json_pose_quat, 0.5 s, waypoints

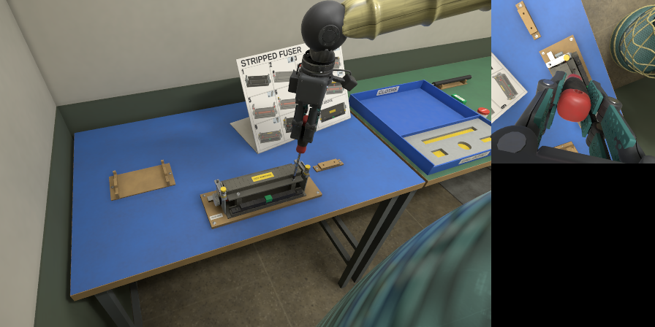R 525 -375 240, 0 0 -100, -51 86 0, 31. Base. Camera 174 101 671, 55 -47 -69, -63 -78 3
{"arm": {"position": [0.525, -0.375, 0.240], "rotation": [0.002, -0.267, 0.964, -0.002], "gripper": 0.031}, "base": [0.000, 0.000, 0.000]}

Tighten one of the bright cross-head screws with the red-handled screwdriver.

{"arm": {"position": [0.523, -0.375, 0.240], "rotation": [0.003, 0.237, 0.971, -0.001], "gripper": 0.022}}
